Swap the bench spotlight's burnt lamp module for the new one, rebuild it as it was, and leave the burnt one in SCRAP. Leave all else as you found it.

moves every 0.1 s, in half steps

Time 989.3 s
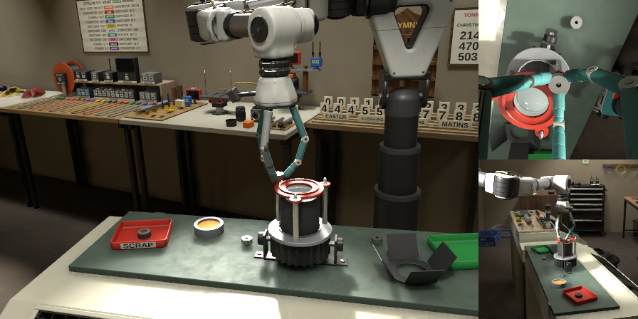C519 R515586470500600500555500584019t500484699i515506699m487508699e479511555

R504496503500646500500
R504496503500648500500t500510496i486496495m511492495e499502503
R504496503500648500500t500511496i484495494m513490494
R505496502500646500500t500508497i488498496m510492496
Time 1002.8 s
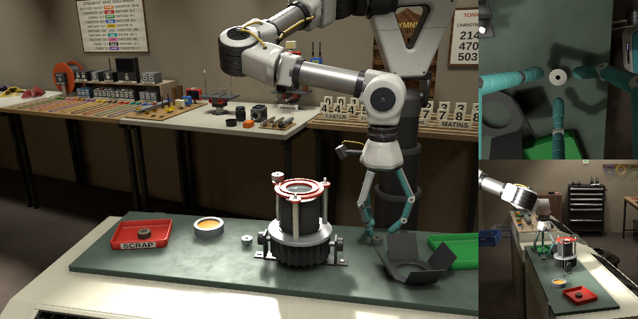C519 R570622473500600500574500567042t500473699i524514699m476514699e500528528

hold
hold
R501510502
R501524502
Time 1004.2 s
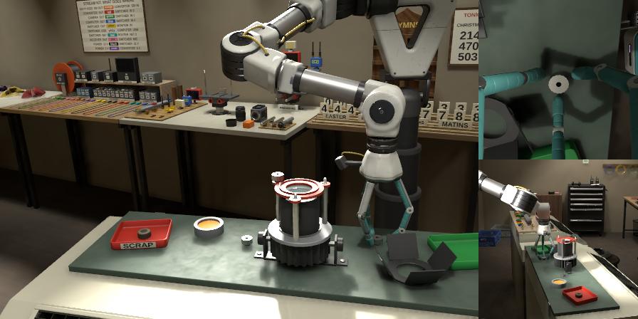C519 R569627473500600500574500567033t500478699i520512699m481511699e501531528

Rt500505500i491495500m504497500
Rt500503500i496498500m504498500
Rt500504499i497498499m505497499
R503490501t500510497i492495497m512494496
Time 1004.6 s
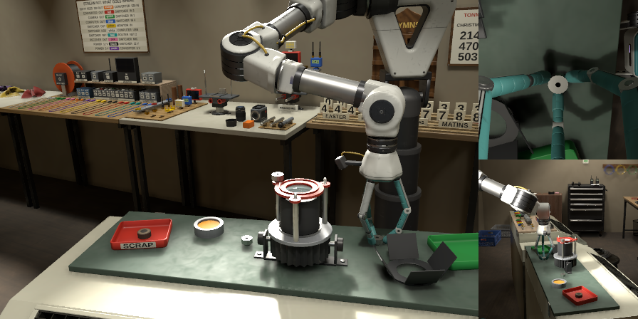C519 R569627473500600500574500567021t500484700i515509700m485509700e501531528

R501478502500498500500t500514495i485491494m517490493
R503460501500490500500t500514495i484490493m517489493
R501448502500480500500
R503440501500468500500i484490493
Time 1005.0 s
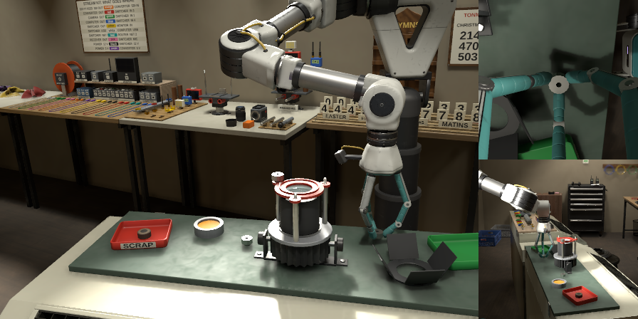C519 R569624473500600500572500569019t500485699i514509699m487509699e500529528

R501436502500460500500
R501434502500456500500
R504430503500454500500
R504428503500452500500
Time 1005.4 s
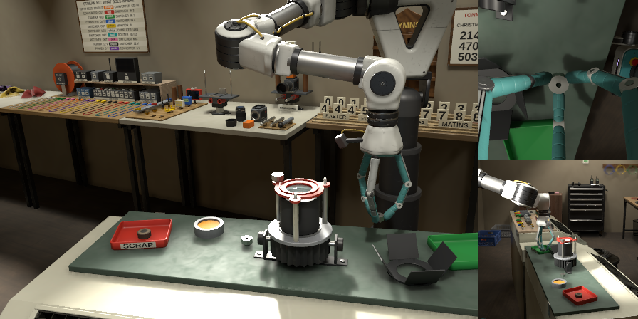C519 R569614473500600500555500583018t500485699i514509699m487509699e498523528

R503426501500452500500
R498426501500454500500
R496426500501454502500i485490494m516488493
R487430498501454502500e485458506
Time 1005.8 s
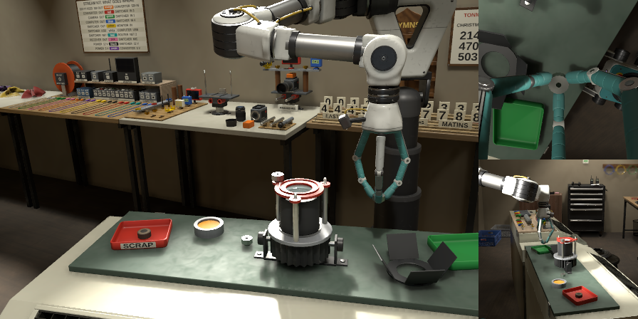C519 R569601473500600500528500596018t500485699i514509699m487508699e496517528

R481432494500452500500e484456509
R471438493500452500500
R460444490500454500500
R452450488500454500500
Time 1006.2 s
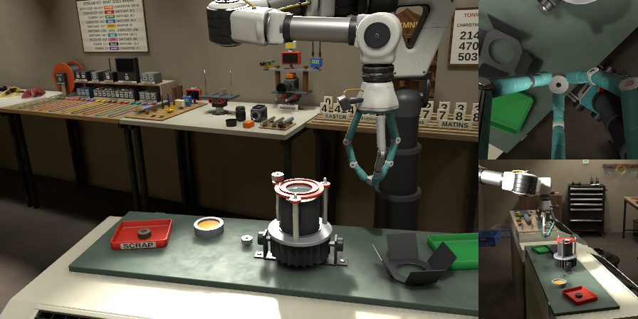C519 R564591472500600500501500600018t500485699i514509699m486508699e494510529

R448456485500454500500
R444462485500454500500
R441468484500454500500t500512496i486489494
R439470484501454502500
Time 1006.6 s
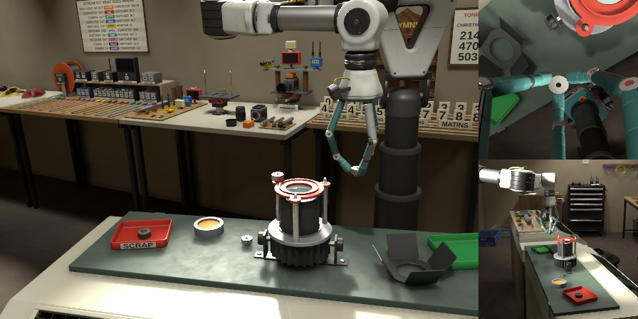C519 R555584469501600500475500597019t500485699i514509699m486508699e490506534

R441474484501454502500
R441476484500458500500
R443480483500464500500
R448488485498476501500
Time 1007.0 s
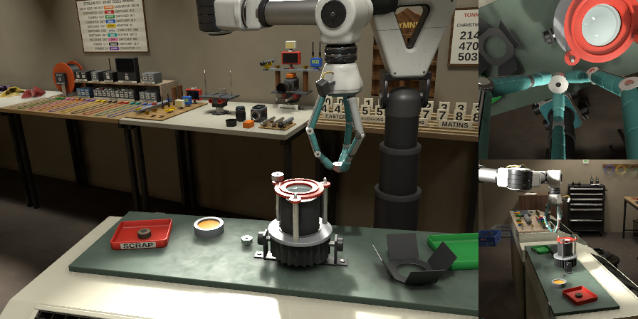C519 R545581466501600501452500588019t500485699i514508699m487508699e487504537

R457498487m515488493
R474502494
hold
hold
